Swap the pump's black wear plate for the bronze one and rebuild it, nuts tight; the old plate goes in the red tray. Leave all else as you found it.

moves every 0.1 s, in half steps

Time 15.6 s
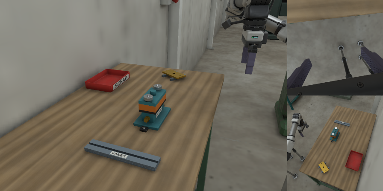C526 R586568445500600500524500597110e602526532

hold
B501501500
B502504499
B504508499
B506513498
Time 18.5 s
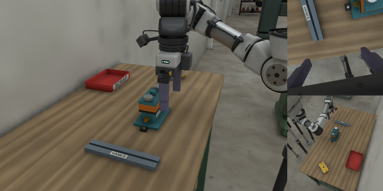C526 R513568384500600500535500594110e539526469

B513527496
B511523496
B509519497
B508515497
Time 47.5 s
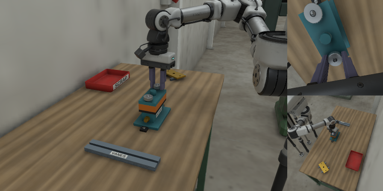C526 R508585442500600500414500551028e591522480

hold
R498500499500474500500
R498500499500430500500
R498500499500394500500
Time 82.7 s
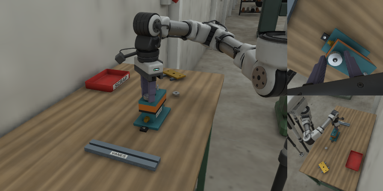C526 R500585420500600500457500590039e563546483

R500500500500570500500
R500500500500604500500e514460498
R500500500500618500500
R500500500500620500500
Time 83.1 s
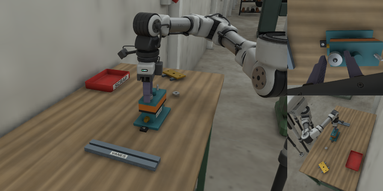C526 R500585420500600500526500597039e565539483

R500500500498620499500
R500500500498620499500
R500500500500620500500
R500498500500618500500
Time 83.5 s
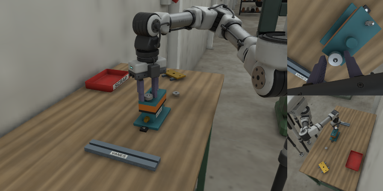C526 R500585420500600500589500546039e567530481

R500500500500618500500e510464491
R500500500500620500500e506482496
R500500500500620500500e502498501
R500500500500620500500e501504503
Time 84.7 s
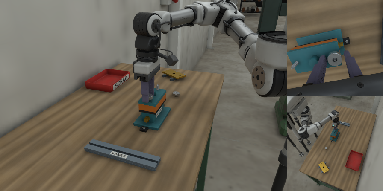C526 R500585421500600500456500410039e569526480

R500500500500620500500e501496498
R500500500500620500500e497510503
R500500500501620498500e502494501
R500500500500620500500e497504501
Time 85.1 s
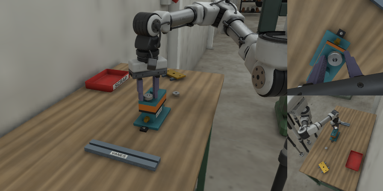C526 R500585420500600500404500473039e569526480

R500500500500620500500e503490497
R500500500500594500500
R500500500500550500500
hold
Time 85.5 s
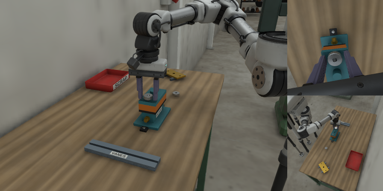C526 R500585420500600500403500526039e569523479

hold
R500500500500500500461
hold
hold
hold
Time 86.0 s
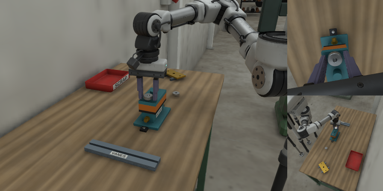C526 R500585420500600500403500526030e569523479

hold
hold
R500500500500474500500
R500500500500430500500
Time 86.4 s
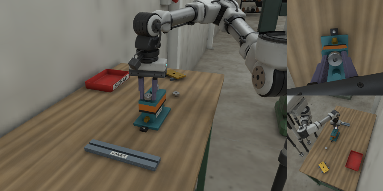C526 R500585420500600500401500515029e569523479

R500500500500396500500
R500500500500382500500e485552513
R500500500500380500500
R499500502500380500500
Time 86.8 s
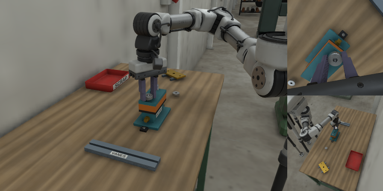C526 R500585420500600500421500438029e567533482

R499500502500380500500
R499500502500380500500
R500500500500380500500e495514502
R500500500500380500500
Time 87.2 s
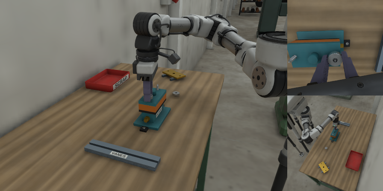C526 R500584420500600500493500400029e565540483

R500500500500380500500e503490499
R500500500500380500500e501492498
R500500500500380500500
R500500500500380500500e500500500
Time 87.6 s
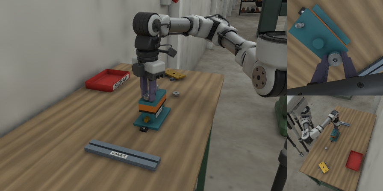C526 R500584420500600500570500428029e564540483

R500500500500380500500
R500500500500380500500e504490500
R500500500500380500500e502498501
R500500500499380502500e503494499
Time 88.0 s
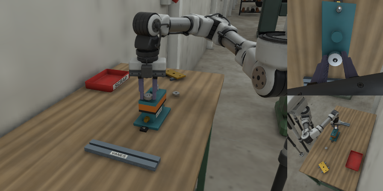C526 R500584421500600500600500504029e565539483

R500500500500380500500e502496501
R500500500500380500500
R500500500500380500500e500502500
R500500500500380500500e502500501
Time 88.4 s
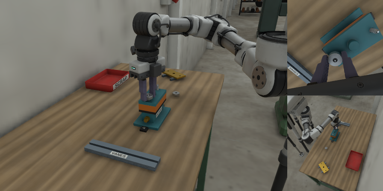C526 R500584420500600500564500577029e564540483

R500500500500380500500e502498501
R500500500500380500500e502498501
R500500500500380500500
R500500500500380500500e494526504
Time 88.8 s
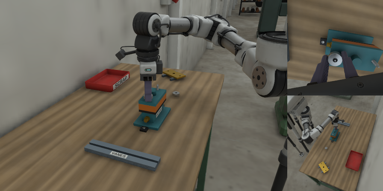C526 R500584420500600500486500599029e564540483

R500500500500404500500
R500500500500450500500
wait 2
R500500500500500500511
hold
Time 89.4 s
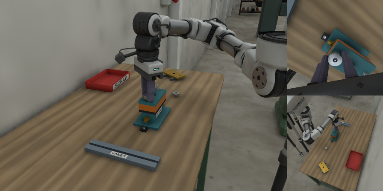C526 R500584420500600500455500589029e563544483

hold
hold
hold
hold
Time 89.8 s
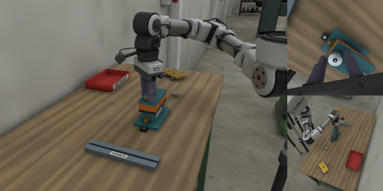C526 R500584420500600500455500589040e563544483

R500500500500506500500
R500500500500544500500
R500500500500586500500
R500500500500612500500
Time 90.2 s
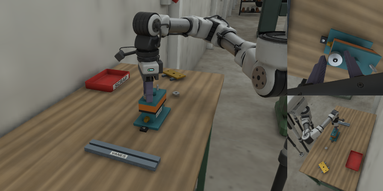C526 R500584420500600500492500600040e564541483

R500500500500616500500
R500500500499616502500
R500500500499616502500
R500500500500616500500
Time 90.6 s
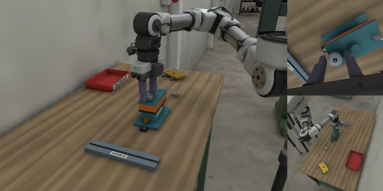C526 R500584420500600500567500574040e567533482

R500500500498616499500e515448487
R500500500498616499500e510468491
R500498500500616500500e505488498
R500500500500616500500e503494499
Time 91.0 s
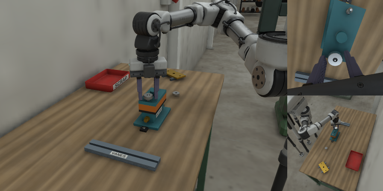C526 R500584420500600500600500502040e568526480

R500500500500616500500e502500501
R500500500500618500500e503496499
R500500500500616500500e499506502
R500500500500616500500e500500500
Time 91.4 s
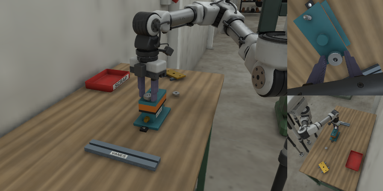C526 R500584420500600500570500429040e569526480

R500500500500616500500e497506501
R500500500500616500500e503492497
R500500500500616500500e500502500
R500500500500616500500e501494498
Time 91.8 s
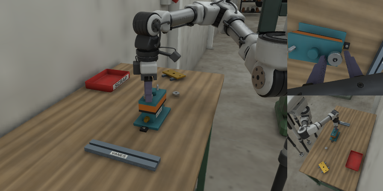C526 R500584420500600500507500400040e569526480

R500500500500616500500e497508503
R500500500500616500500e501496498
R500500500500610500500e497512503
R500500500500572500500e498516505
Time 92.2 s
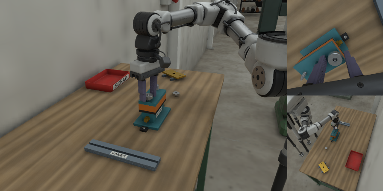C526 R500584420500600500428500431040e569526480

R500500500500530500500
hold
R500500500501500498460
R500500500
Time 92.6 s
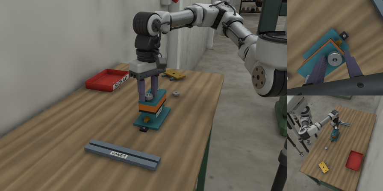C526 R500584420500600500424500435040e568528480

hold
hold
hold
hold
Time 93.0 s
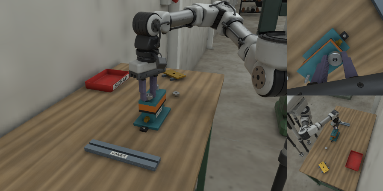C526 R500584421500600500424500435028e568528480

R500500500499492502500
R500500500499454502500
R500500500500414500500
R500498500500390500500
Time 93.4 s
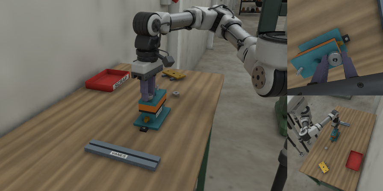C526 R500584421500600500455500411028e567531481

R500498500500384500500
R500498500500384500500
R500498500500384500500
R500498500500384500500e496508500
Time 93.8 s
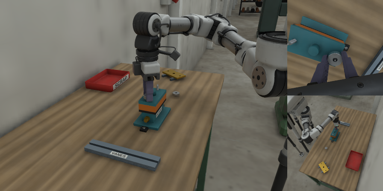C526 R500584420500600500534500406028e565539483

R500498500500384500500
R500498500500384500500e504488500
R500496500500382500500
R500496500500384500500e498500499
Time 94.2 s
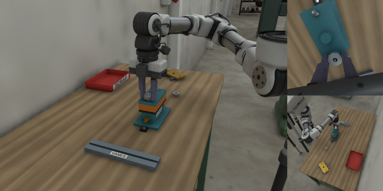C526 R500584420500600500592500460028e565539483

R500496500500384500500e501494498
R500496500500384500500
R500496500500384500500e503490499
R499496502500384500500e502498501
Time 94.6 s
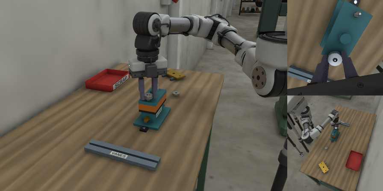C526 R500584420500600500596500529028e564540483

R500496500500384500500e504488500
R499494502500384500500e503492499
R500494500500384500500
R500494500500384500500e500498500
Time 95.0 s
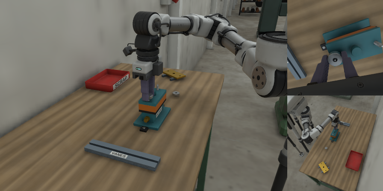C526 R500584420500600500536500593028e565539483

R500496500500382500500e500498500
R500500500500382500500
R500500500500390500500
R500500500500430500500
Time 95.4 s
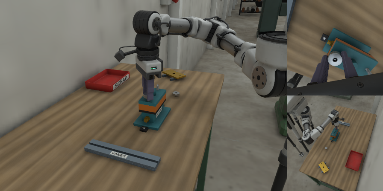C526 R500583421500600500460500592028e564542483

R500500500500472500500
hold
hold
R500482500500506500500
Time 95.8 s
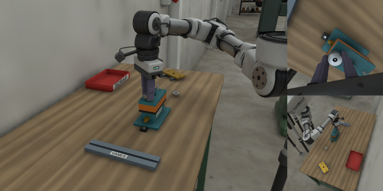C526 R500583420500600500456500590028e563544483

R498464499500514500500
R485446495500528500500
R465442491500538500500
R432464481500546500500
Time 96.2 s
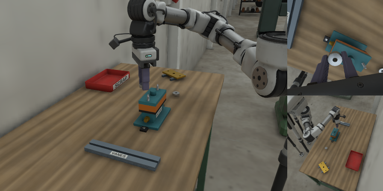C526 R495573419500600500475500597028e560537481

R407494474500548500500
R393516470500550500500
R392526472499550502500
R399540472501550503500
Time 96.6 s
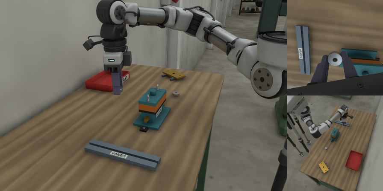C526 R474576414501600500510500599028e544532473

R408556476501550503500
R426578480499552502500
R447596487499552502500
R470602493500550500500
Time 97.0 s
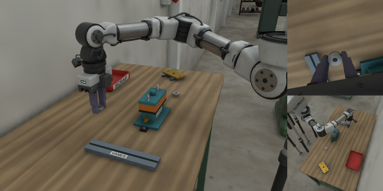C526 R460592410500600500544500590028e532536467

R486594498500548500500
R496574500500544500500
R500552500500538500500
R501536498500526500500
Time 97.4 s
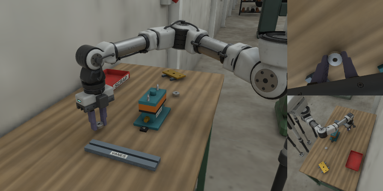C526 R459606410500600500569500573028e530542466

R501526498499516502500
R500516500
hold
hold
R500502500501500498515
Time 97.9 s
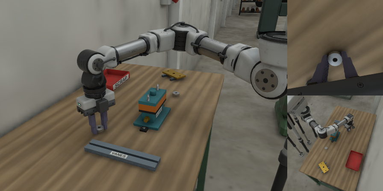C526 R459609409500600500572501570028e530544467

hold
hold
hold
hold
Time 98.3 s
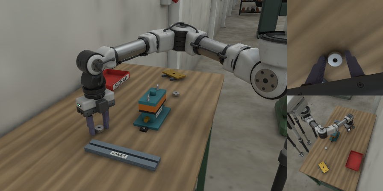C526 R459609410500600500572500570043e530544466

hold
R500488500500500500528
R500468500
R501440503
